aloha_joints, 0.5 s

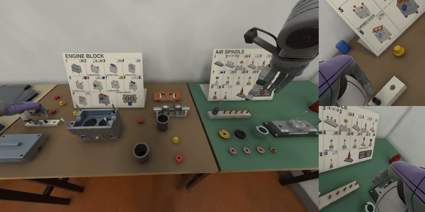R joints 155 65 -112 121 72 -105 108, 469 -335 1044, 0 0 -100, 50 -87 0, 96, tips 15 -12 123, 21 106 124, 4 106 125, -12 107 122. L joints 117 76 -112 55 136 -43 -55, 513 583 835, 0 0 -100, -97 23 0, 13, tips 15 -27 124, 15 -66 125, 6 -43 74, -10 -40 66. Torso joints 381. Base. Head 0 45. Camera 183 0 1262, 71 0 -71, 0 -100 0
[2.034, 1.322, -1.948, 0.957, 2.378, -0.750, -0.966, 0.13, 0.015, -0.027, 0.124, 0.015, -0.066, 0.125, 0.006, -0.043, 0.074, -0.010, -0.040, 0.066, 2.706, 1.139, -1.959, 2.108, 1.261, -1.830, 1.884, 1.00, 0.015, -0.012, 0.123, 0.021, 0.106, 0.124, 0.004, 0.106, 0.125, -0.012, 0.107, 0.122, 0.381, 0.000, 0.000, 0.000, 0.000, 0.785]

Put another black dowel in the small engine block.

[2.009, 1.314, -1.941, 0.945, 2.398, -0.739, -0.986, 0.11, 0.015, -0.029, 0.124, 0.015, -0.063, 0.125, 0.006, -0.043, 0.075, -0.010, -0.040, 0.065, 2.706, 1.139, -1.959, 2.108, 1.261, -1.830, 1.884, 1.00, 0.015, -0.012, 0.123, 0.021, 0.106, 0.124, 0.004, 0.106, 0.125, -0.013, 0.107, 0.122, 0.381, 0.000, 0.000, 0.000, 0.000, 0.783]
